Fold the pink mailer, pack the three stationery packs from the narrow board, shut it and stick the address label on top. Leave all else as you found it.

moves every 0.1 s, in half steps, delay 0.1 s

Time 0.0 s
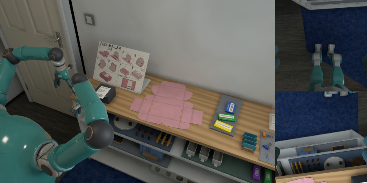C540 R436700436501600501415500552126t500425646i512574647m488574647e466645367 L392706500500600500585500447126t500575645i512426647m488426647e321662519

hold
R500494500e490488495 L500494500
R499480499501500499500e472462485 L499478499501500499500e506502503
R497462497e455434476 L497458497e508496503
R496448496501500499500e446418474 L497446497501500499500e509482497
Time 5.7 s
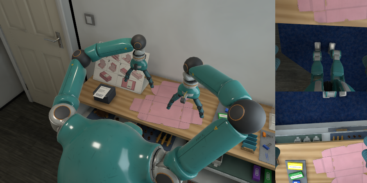C540 R550676425500600501410500543126t500425646i512574647m488574647e570610353 L500681484500600500590500457126t500575645i512426647m488426647e427647486

B505484502
B505486502
B504489502
B503491501
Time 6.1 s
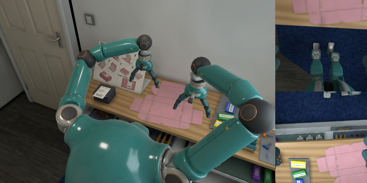C540 R557676425500600501409500542126t500425646i512574647m488574647e578610353 L506681483500600500590500457126t500575645i512426647m488426647e434647485

B502494501
hold
hold
hold
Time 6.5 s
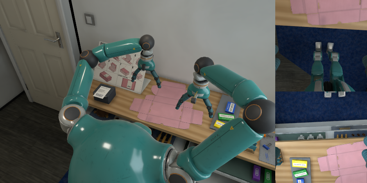C540 R559676425500600501409500542126t500425646i512574647m488574647e581610353 L509681483500600500590500457126t500575645i512426647m488426647e437647485

E503504
E517521
E536543
E547557
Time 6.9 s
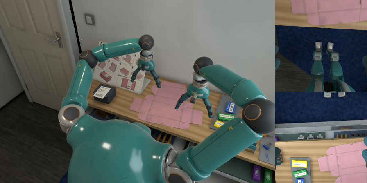C540 R559676425500600501409500542126t500425646i512574647m488574647e580610353 L508681483501600500590500457126t500575645i512426647m488426647e437647485

E541549
hold
hold
hold
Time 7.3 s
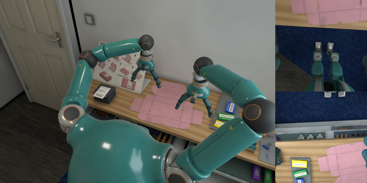C540 R559676425500600501409500542126t500425646i512574647m488574647e580610353 L508681483501600500590500457126t500575645i512426647m488426647e437647485

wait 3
Lt500499500i500501500m500501500
L500498500t500491500i500509500m500509500
L500494500t500488500i500512500m500512500e498488496
Lt500489500i500511500m500511500e497486495
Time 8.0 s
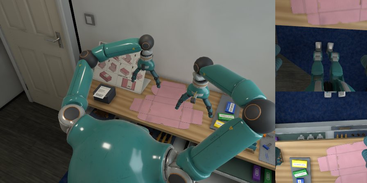C540 R559676425500600501409500542126t500425646i512574647m488574647e580610353 L508681483500600500590500457121t500570646i512432647m488432647e437647485

Lt500492500i500511500m500511500
Lt500493500i500511500m500511500
Lt500494500i500511500m500511500
Lt500494500i500511500m500511500
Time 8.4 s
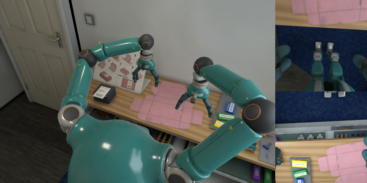C540 R559676425500600501409500542126t500425646i512574647m488574647e580610353 L508681483500600500590500457098t500559646i512444647m488444647e436645484

Lt500494500i500511500m500511500
Lt500493500i500511500m500511500
Lt500492500i500511500m500511500
Lt500491500i500511500m500511500
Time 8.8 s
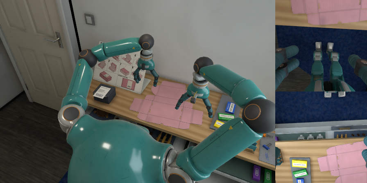C540 R559676425500600501409500542126t500425646i512574647m488574647e580610353 L508681483500600500590500457075t500551646i512459647m488459647e436645484

L503502496497500499500t500491500i500505500m500505500
L506506489492498497500t500491500i500505500m500505500
L509510482488496493500t500490500
L512512474482494491500t500498499i500504499m500504499e494510505
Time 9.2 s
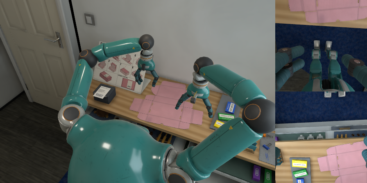C540 R559676425500600501409500542126t500425646i512574647m488574647e580610353 L509681482501600498591498458059t500541646i512466647m488466647e436646484

L515512466477494489500t500491498i500509498m500509498e492510506
L519510460472492487500t500498500i500501500m500501500e492516506
L522508452465488486500t500490498i500504499m500504499e490522507
L525504444457484485500t500500501i500496501m500496501e487524506
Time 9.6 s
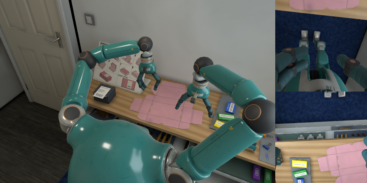C540 R559675425500600501409500542126t500425646i512574647m488574647e581610353 L513684473511597479592482465045t500533645i512472646m488472646e435649486

L527500441453482484500e486530509
L529488440447478485500t500503501e484532508
L531480439440474486500i500498500m500498500e484536508
L533466443435470489500e481536507
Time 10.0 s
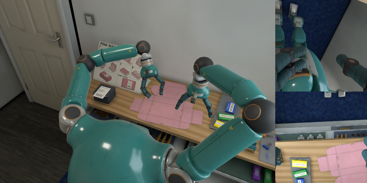C540 R559676425500600501409500542126t500425646i512574647m488574647e580610353 L519682460527582449592463489047t500533646i512469647m488469647e432654487

L532454450430468491500e479540508
L533442462422464494500e477544507
L535432479417462497500e474544506
L535424499410458502500e472546502
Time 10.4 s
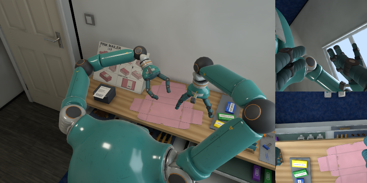C540 R559676425500600501409500542126t500425646i512574647m488574647e580610353 L526672450544550425589462527048t500533646i512468647m488468647e428662489

L533424524405458509500e472550502
L534424548399456514500e469548499
L532436573390456520500e468550497
L528450593389458523500
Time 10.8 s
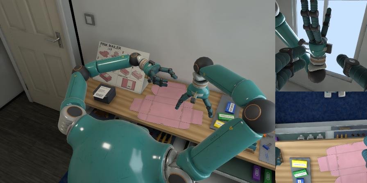C540 R559676425500600501409500542126t500425646i512574647m488574647e580610353 L535653456570494429571511569048t500533646i512468647m488468647e422672489

L524474604389462528500
L520498610389464532500
L513518609392468533500
L506536603393470530500
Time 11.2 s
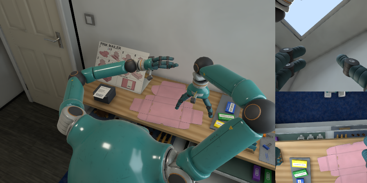C540 R559676425500600501409500542126t500425646i512574647m488574647e580610353 L540648480590469469543576548048t500533646i512468647m488468647e416680488

L501556592395472530500
L494572582397474531500
L487582570401474529500e481528491
L480592556404472527500e482526491
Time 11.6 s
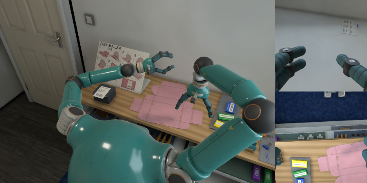C540 R559676425500600501409500542126t500425646i512574647m488574647e580610353 L540661500598482508519597483048t500533646i512468647m488468647e410687486

L474600543408470525500e485526492
L467602533413470526500
L460602523417468526500
L455596512425466524500
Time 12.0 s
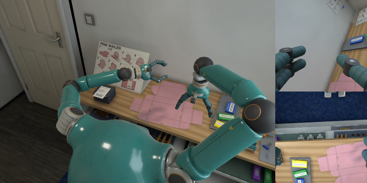C540 R559676425500600501409500542126t500425646i512574647m488574647e580610353 L534683509594514530513568428048t500533646i512468647m488468647e407692484

L452594505431464523500
L447590500438464523500
L446582497443464520500
L444572493449464519500
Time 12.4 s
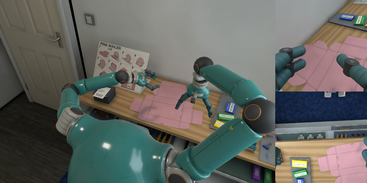C540 R559676425500600501409500542126t500425646i512574647m488574647e580610353 L523704510580546537526529408048t500533646i512468647m488468647e404697482

L445562491457466520500
L446556488461466520500
L448550487465468519500e497510495
L449544486470470516500e497514495
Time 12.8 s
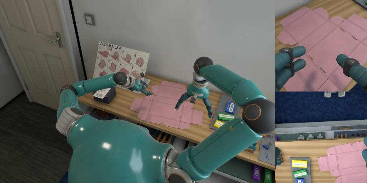C540 R559676425500600501409500542126t500425646i512574647m488574647e580610353 L512716508565566537545507411048t500533646i512468647m488468647e402698481

L456536485475474514500e498512496
L461530487480476514500e499508498
L466522489484480512500e499504498
L472516491487484510500e499502498
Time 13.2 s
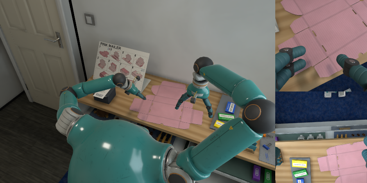C540 R559676425500600501409500542126t500425646i512574647m488574647e581610353 L501725505548580534563495423048t500533646i512468647m488468647e401701480

L477514493490488507500
L487508495495492504500
L495506498497496504500
hold
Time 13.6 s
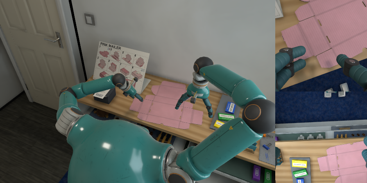C540 R559676425500600501409500542126t500425646i512574647m488574647e580610353 L497728504542585533569494428048t500533646i512468647m488468647e401701479

L500500500
hold
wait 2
R499500503502500504500
R494498507506502508500
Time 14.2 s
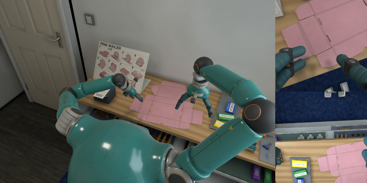C540 R559676425500600501409500542126t500425646i512574647m488574647e580610353 L497728504542585533569494428048t500533646i512468647m488468647e401701479

R490496511511504515500e506504489
R486492518515508522500e509506481
R485488525520510528500e514510478
R483482534527512534500e520516473 L500500500
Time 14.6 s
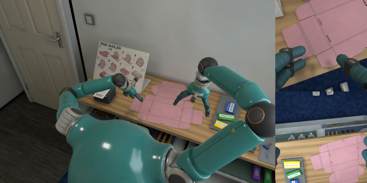C540 R557675428490599508411487544126t500425646i512574647m488574647e582611351 L497728504542585533569494428048t500533646i512468647m488468647e401701479

R485470543532516540500e522520467
R488460550536520545500e528526465
R498446556541524549500e530530464
R510430559544530552500e531534459
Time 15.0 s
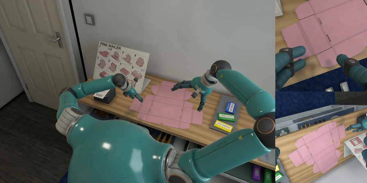C540 R553667439462585536429448547126t500425646i512574647m488574647e587615345 L497728504542585533569494428048t500533646i512468647m488468647e401702480

R529424562546536556500e535542462
R549416561547540558500e536546463
R574412558548546559500e537552465
R600416553544552561500e538556467
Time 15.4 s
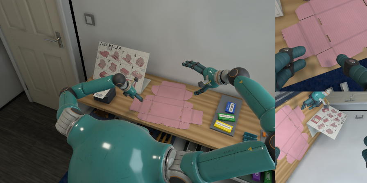C540 R558651451449553568464415539126t500425646i512574647m488574647e594623337 L497728504542585533569494428048t500533646i512468647m488468647e401701479

R626434543538556562500e538562473
R646454533533560562500e536564479
R657484524524562561500
R662514515514562564500
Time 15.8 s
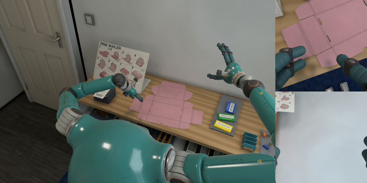C540 R589635462473505596525404512126t500425646i512574647m488574647e601635331 L497728504542585533569494428048t500533646i512468647m488468647e401701480

R655548509506560565500e538578500
R638584508498556567500
R607612512491546566500
R568622523488534563500
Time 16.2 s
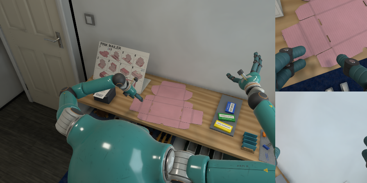C540 R622647464515500599568427489126t500425646i512574647m488574647e609651331 L497728504542585533569494428048t500533646i512468647m488468647e401701479

R525614535485520558500
R491604542484510552500
R467586547486504540500
R452574549487498533500
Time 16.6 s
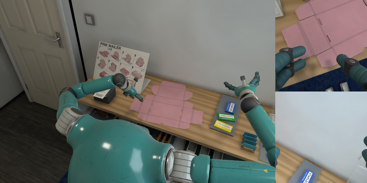C540 R626671471524518595590459485126t500425646i512574647m488574647e615668340 L497728504542585533569494428048t500533646i512468647m488468647e401701479

R446558545489494527500
R445548539489494523500
R449536533491494518500
R456528525493494514500
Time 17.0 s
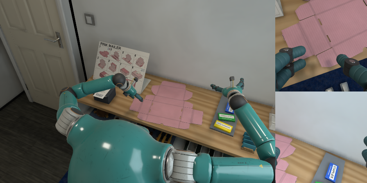C540 R615684481516530594597476491126t500425646i512574647m488574647e617679352 L497728504542585533569494428048t500533646i512468647m488468647e401701479

R470520516495496509500
R483510510495498504500e500500513
Re501492506
hold
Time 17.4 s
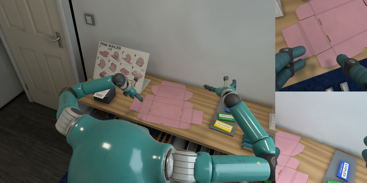C540 R609687484512535593598482494126t500425646i512574647m488574647e617682358 L497728504542585533569494428048t500533646i512468647m488468647e401701479

hold
hold
R500500500
hold
R488506508495498503500 L503502505
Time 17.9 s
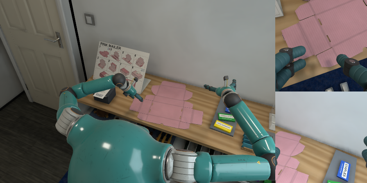C540 R609687484512535593598482494126t500425646i512574647m488574647e617682358 L497728504542585533569494428048t500533646i512468647m488468647e401701479

R468516522483494506500 L504508514
R452526534473490508500 L507514525
R446532541467488509500 L510520535
R446536541467488509500 L512522541
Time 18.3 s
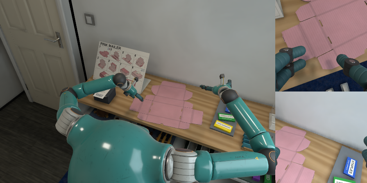C540 R605690487508542590599484498126t500425646i512574647m488574647e616681365 L498729506542585533569494428048t500533646i512468647m488468647e402702479

R448538540467490509500 L512522545
R448542540468490508500 L513524547
R446546541468490508500 L513524547
R447554543467490509500 L515526546
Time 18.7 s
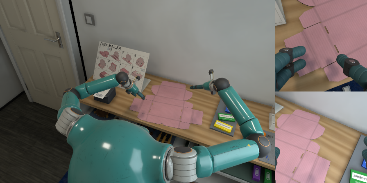C540 R592700496496565576599493511126t500425646i512574647m488574647e612682383 L501734516541585532569494428048t500533646i512468647m488468647e405703480

R448560544468490508500 L513524547
R452570544472490506500 L515524546
R458576542476492505500e454512568 L512522545
R470580534482494504500 L514524544
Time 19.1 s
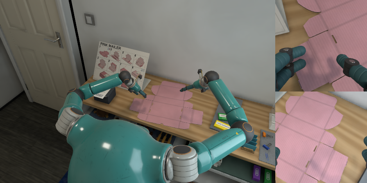C540 R581711504487579560598502518126t500425646i512574647m488574647e604684401 L503739525541585532569494428048t500533646i512468647m488468647e410705481

R486580526 L513524547
R498586523498500501500 L514522544
R505592524 L513520542
R507588523 L510520535
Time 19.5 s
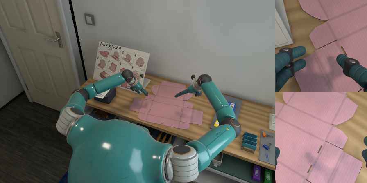C540 R576729511483585551597507521126t500425646i512574647m488574647e596690409 L506744535541585532569493428048t500533646i512468647m488468647e417706482

R508576521 L509516529
R506550513 L507508519
R503522505
hold
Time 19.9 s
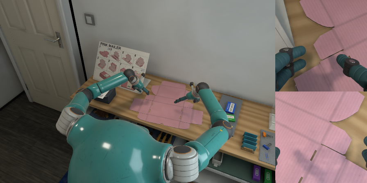C540 R577747516483585550597507521126t500425646i512574647m488574647e591697412 L509748542542585532569493428048t500533646i512468647m488468647e422706482

hold
L498502501
R506516499 L503518501
R513544499 L509544500
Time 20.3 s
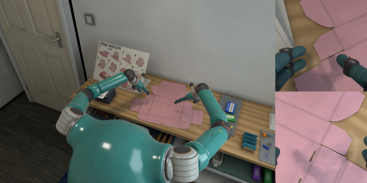C540 R577748516483585551598507521126t500425646i512574647m488574647e591697412 L509748542542585533569494428048t500533646i512468647m488468647e422706482

R514558496 L513558499e512520492
R508548498500502500500 L509548500e508514494
R504534498 L503534501
R499526498 L499528498500502500500
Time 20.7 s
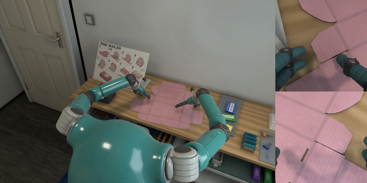C540 R580758516483585551598507521126t500425646i512574647m488574647e589702412 L511758542541585533569494428048t500533646i512468647m488468647e424709481

R499520498 L499520498
hold
R502512499
Rm500498501
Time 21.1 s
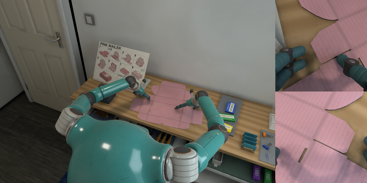C540 R580760515484584551598506520126t500425646i512574647m488575646e588703412 L511760542542584533569494428048t500533646i512468647m488468646e425710480

L500516496m500499502
R500510487498502505500m500497501e515500489 L498516490
R492508464498504505500 L492514479497502499500m500499502
R481506440498508505500m500495502 L486512465496506500500
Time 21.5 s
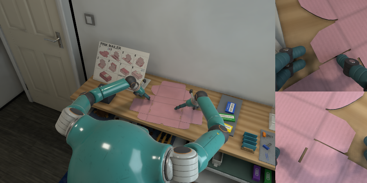C540 R579761515485584552598504521126t500425646i512574647m488576646e589703411 L511760542542584534569495427048t500533646i512468647m488468646e424711480

R474506426496512506500m500493503 L480510452493508499500
R471504425496512506500m500492504 L480510448495510498500
R474504430498512505500m500491504 L482510451496512500500m500502501
R476504439498512505500m500490504 L485510458496512500500
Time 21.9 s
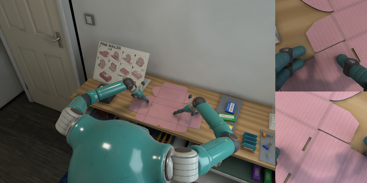C540 R575761502489584553599504514126t500425646i512574647m488579645e598705399 L508760534544584531564495423049t500533646i512468647m488466647e417713478

R479506446496512506500m500490504 L488510466494510501500m500503501
R485494463496510506500m500490504 L493500477496506500500m500504501
R497472488m500490504e511482495 L499478494496502500500m500505500
R506456508 L504464503m500505500
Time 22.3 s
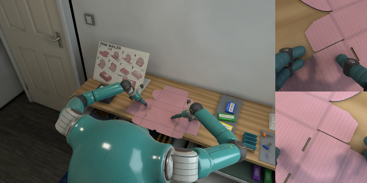C540 R571760491492584553600505507126t500425646i512574647m488574647e602706391 L506760527546585528558495419049t500533646i512468647m488466648e412713477

R509454515502498504500m500500499 L504464505499502498500m500502499
R513472509505494506500m500505498 L501484488500510496500m500499499
R520478504510488511500m500506498 L501492469505518491500e471498494
R524482500512482516500m500505498 L498496454508526489500e459504488
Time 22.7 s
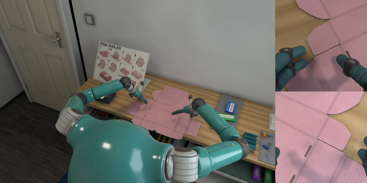C540 R572752493490584554599508508126t500425646i512574647m488568649e604702391 L506754528547584526557494418047t500533646i512468647m488470647e411711478

R527484496516478519500 L500500447510530489500e458510482
R527490496519476522500 L501500446509532487500
R529490495521476521500 L503500446508532485500
R526496494519476522500 L501504446508532485500
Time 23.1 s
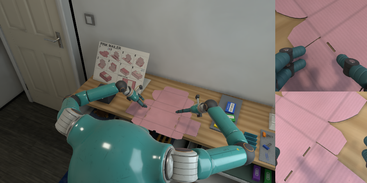C540 R577747493469574560595519525126t500425646i512574647m488574647e607702384 L507752516560578521537496407048t500533646i512468647m488468647e403712475

R523496493519476522500 L502502448508532485500
R523498493521476521500 L503502450508532485500
R525498493521476521500 L504504452508532485500
R523500492521476521500 L505504454508532483500
